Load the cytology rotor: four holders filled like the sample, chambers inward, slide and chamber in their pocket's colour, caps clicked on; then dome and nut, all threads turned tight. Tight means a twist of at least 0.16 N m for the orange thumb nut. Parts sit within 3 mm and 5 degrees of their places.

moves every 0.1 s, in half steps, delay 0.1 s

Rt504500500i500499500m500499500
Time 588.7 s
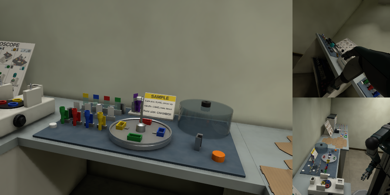C515 R385553333471588537453453575096t515488623i521606624m504606625e382457345

Rt520511500i500498500m500484500
Rt519520502i501485504m500479501
Rt515537502i500482503m499484502
Rt507537499i500483503m499481498
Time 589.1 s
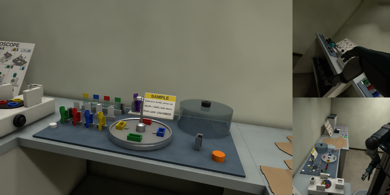C515 R385553333471588537453453575078t532501625i522598626m504590626e382457345

Rt505537496i500493501m500481497
Rt505531492i500493499m500481496
Rt505520493i500495499m501485497
Rm501486497
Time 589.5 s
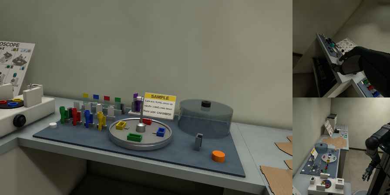C515 R386553333471588537453453575017t539544621i521583628m504569623e382457345

Ri500494499m501486497
Ri500493498m500487496
Rm500487495
Rt501500500m500490496
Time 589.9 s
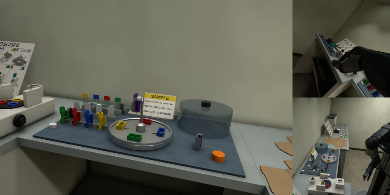C515 R386553333471588537453453575000t542551617i521575626m504553619e382457345

hold
R494498514497500499500
R484494536497502497500
R481488567494508494500
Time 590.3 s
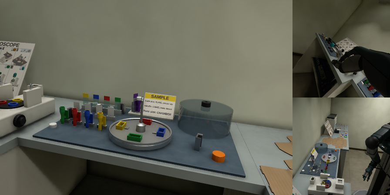C515 R385553335471589537453454575000t543550617i521574625m504544616e382456346

R488480594489514493500
R506470609489520491500
R528462613489524493500
R550458610489528493500
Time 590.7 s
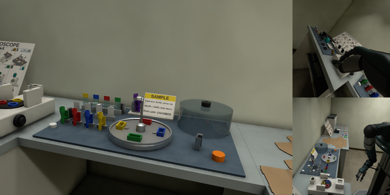C515 R384549354480592533460462583000t543550617i521574625m504544616e388436351

R568456602490530495500
R582456591490530495500
R591454582491530497500
R600452571491530497500
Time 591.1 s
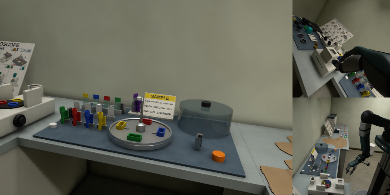C515 R398540375490595529478470593000t543550617i521574625m504544616e406414355

R605452561491530497500
R611450551492528496500
R615448543493528498500
R617446532491530499500
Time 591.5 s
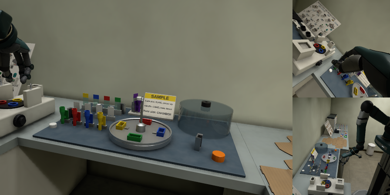C515 R421529387497597524498476597000t543550617i521574625m504544616e424398352

R619446523491528499500
R619442512491528499500
R618440502492528501500
R615436493490528501500
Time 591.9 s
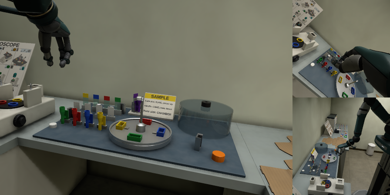C515 R445517391502598517519483597000t543550617i521574625m504544616e439385342

R613432485490526501500
R608426478490524501500
R599420468490524501500
R585414463488520502500
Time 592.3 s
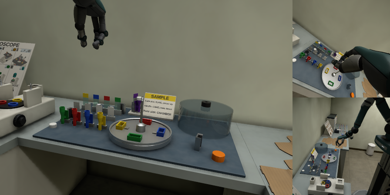C515 R467502388503599510537490592000t543550617i521574625m504544616e447372327

R567408460489516504500
R545414463489512504500
R522430470490506503500
R509456482494502502500
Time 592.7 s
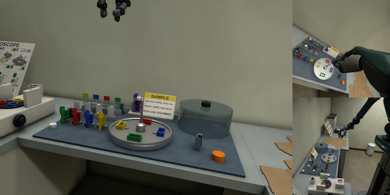C515 R479484380500600502547498588000t543550617i521574625m504544616e446361308

R504482494
hold
hold
R500500500
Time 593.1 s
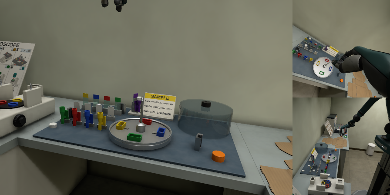C515 R480480378500600500548500588000t543550617i521574625m504544616e443358303

R499502498
R500514500e500514500
R501528502e499530498
R500542500e500542500
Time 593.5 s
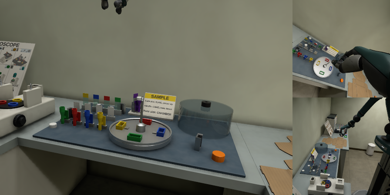C515 R480483378500600500548500588000t543550617i521574625m504544616e444359303

R500550500e504544505
R500550500e504544507
R500544500e501542502
R500540500e499542498
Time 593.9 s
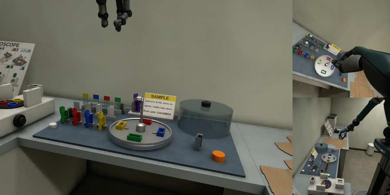C515 R480492378500600500547500588000t543550617i521574625m504544616e444369304

R499544498e500544500
R500544500e500544500
R500544500e500544500
R500542500e499542498
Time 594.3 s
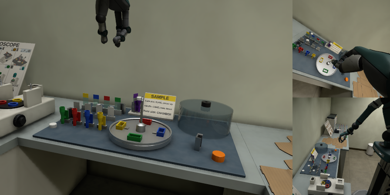C515 R480502378500600500547500588000t543550617i521574625m504544616e444378304

R500540500e500542500
R500540500e500542500
R500536500e499540496
R500528500e495536491
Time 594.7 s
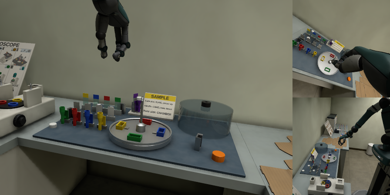C515 R480511378500600500547500588000t543550617i521574625m504544616e444387304

Re496520493
hold
hold
hold
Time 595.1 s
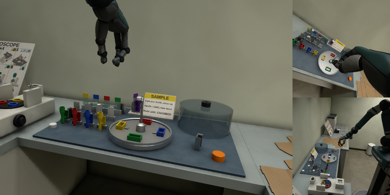C515 R480513378500600500547500588000t543550617i521574625m504544616e443392303

hold
hold
B500500507
B500500519
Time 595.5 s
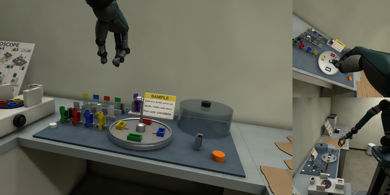C515 R480513378500600500547500588000t543550617i521574625m504544616e443391303

R500502500 B500500527
B500500522
B503500509
R502500500 B515500501
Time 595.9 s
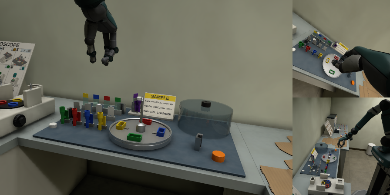C515 R472514381500600500542500591000t543550617i521574625m504544616e441392304

B531500499
B544500499
B550500499
B548500499
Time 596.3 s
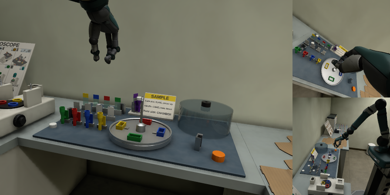C515 R472514395500600500542500591000t543550617i521574625m504544616e441392315

B537500500
B521500500
B507500505
B500500517
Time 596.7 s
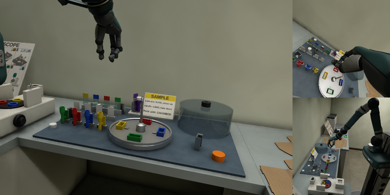C515 R472514409500600500542500591000t543550617i521574625m504544616e440392331

B499500530
R499500502 B499500533
B500500522
hold
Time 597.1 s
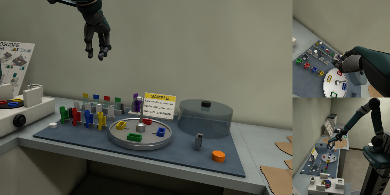C515 R462514412500600500535500594000t543550617i521574625m504544616e437392332

hold
hold
hold
hold
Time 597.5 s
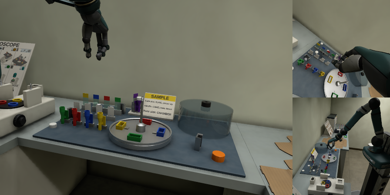C515 R462514412500600500534500594000t543550617i521574625m504544616e437392332

E497500
E479500
E450501
E421502
E408502
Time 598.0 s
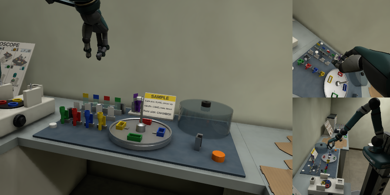C515 R462514412500600500534500594000t543550617i521574625m504544616e437392332

E417502
E445501
hold
hold
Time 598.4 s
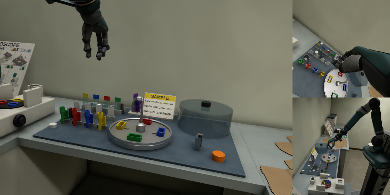C515 R462514412500600500534500594000t543550617i521574625m504544616e437392332

hold
hold
hold
hold
R518500502499500498500
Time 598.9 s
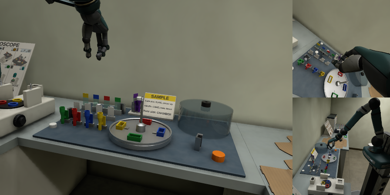C515 R462514412500600500534500594000t543550617i521574625m504544616e437392332

R538498505499502496500
R561498506498504494500
R576498507497504492500
R581500506496504491500
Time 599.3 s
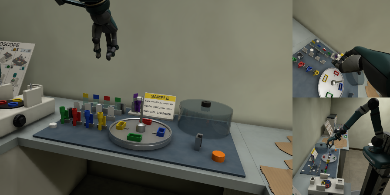C515 R471513413503600499536500593000t543550617i521574625m504544616e439392333

R578498505496502491500
R564498503495502494500
R546498502498502497500
R526500501500502497500
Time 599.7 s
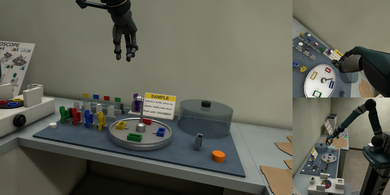C515 R486513414508600496538501593000t543550617i521574625m504544616e444394336

hold
hold
hold
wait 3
R485500489498510511500
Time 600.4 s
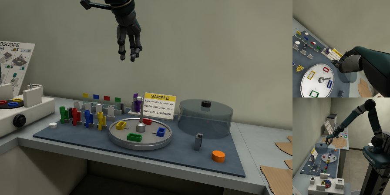C515 R488513414509599496538500592000t543550617i521574625m504544616e445395337

R469500478498522521500
R459498470497532530500
R456500470493540535500
R460502472491546536500
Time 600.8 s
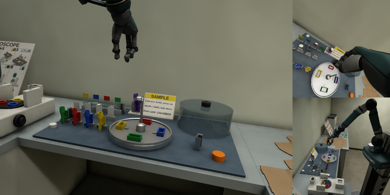C515 R482513410495600494551507586000t543550617i521574625m504544616e444394334

R463506472490550534500
R466512473489550533500
R468518476488550531500
R473526480487552529500
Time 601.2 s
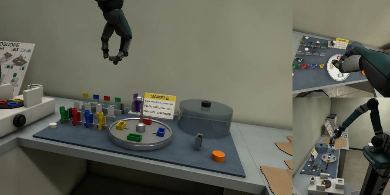C515 R473514404468595495573528563000t543550617i521574625m504544616e442393332

R478534484484552526500
R482542486485552523500
R486546488484554522500
R490552490481554518500
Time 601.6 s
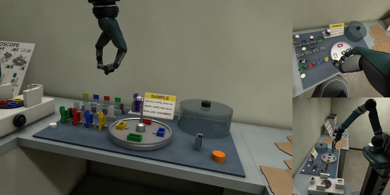C515 R467521400449586501583548528000t543550617i521574625m504544616e444395337

R493556493482552516500
R496554495484542512500
R498544497489532508500
R500526497495518504500
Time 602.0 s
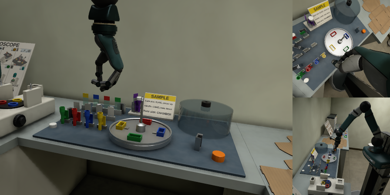C515 R465532399442580511580559490000t543550617i521574625m504544616e448401346

hold
R500500500500500500500
hold
hold
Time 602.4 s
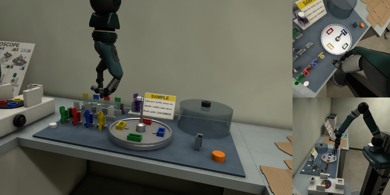C515 R465535399441580513578560482000t543550617i521574625m504544616e449403349

hold
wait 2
R517500500500516500500
R534500500500534500500
R543500498500550500500
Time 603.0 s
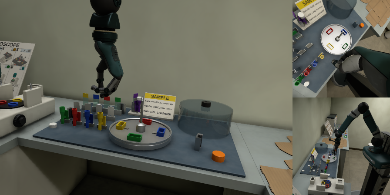C515 R466535399442580516577560479000t543550617i521574625m504544616e450403349

R542500500500558500500
R538504502500560500500
R536510501500562500500
R531516502500562500500
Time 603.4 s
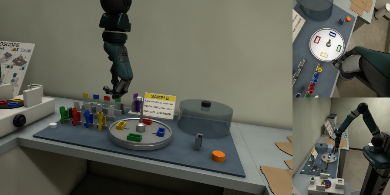C515 R475535400453580537563560451000t543550617i521574625m504544616e453404348

R527522503500562500500
R521528502500562500500
R517532503500562500500
R515534504500560500500
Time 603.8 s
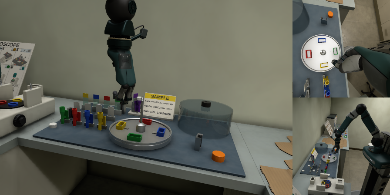C515 R482540401474580554534560428000t543550617i521574625m504544616e456407351

R512538503500560500500
R510540503500560500500
R508542501500556500500
R506542501500544500500
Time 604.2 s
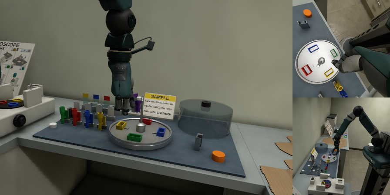C515 R486548402500580560500560420000t543550617i521574625m504544616e459412356

R503538500500528500500
R500522500500514500500
R500508500
R500500500
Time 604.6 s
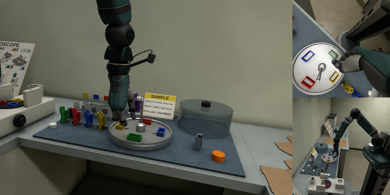C515 R487555402514580558481560422000t543550617i521574625m504544616e461417360

hold
hold
hold
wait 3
R500510500
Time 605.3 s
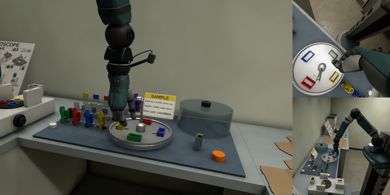C515 R487556402514580558481560422000t543550617i521574625m504544616e461417360

R500522503
R500530503
R501530502
R500526500
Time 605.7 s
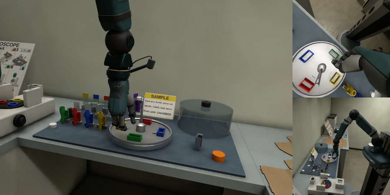C515 R487560403514580558481560422000t543550617i521574625m504544616e462420362

R500522500
R500516500
R500512500
R500506500
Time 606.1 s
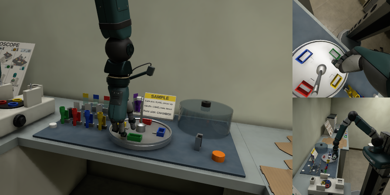C515 R487565403514580558481560422000t543550617i521573625m504544616e463424365

R500504500
Ri499504501
Ri499507502
Ri499508502
R506498498i500510502
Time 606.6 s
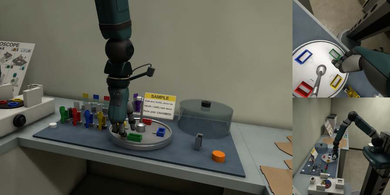C515 R487565402514580558481560422000t543550617i521571625m504544616e463425365

R514494492500496500500i500513501
R522496486500486500500i502513500
R527498486500478500500i503511499
R533500484500472500500i506508498
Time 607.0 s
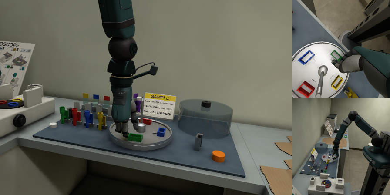C515 R490564401510580559486560421000t543550617i519577626m504544616e465424363

R535502487502470499500i506503498
R535504490502474499500i506497499
R528502495502478499500i504493500
R519502499502486499500i504494500
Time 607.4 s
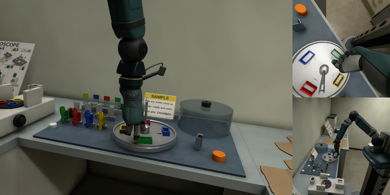C515 R495564398499580560500560420000t543550617i523577624m504544616e469424361

R511498502
R504488505
R497476507
R495466504500498500500
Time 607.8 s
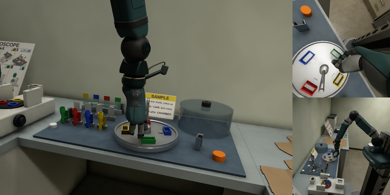C515 R496562398497580560504560420000t543550617i526573624m504544616e470424360

R497462500
R497474500
hold
hold
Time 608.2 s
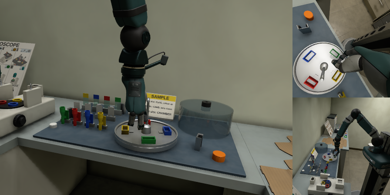C515 R495556399497580560504560420000t543550617i527573624m504544616e467419357

hold
Rt499500500i497492501
Ri496489500
Ri496482494
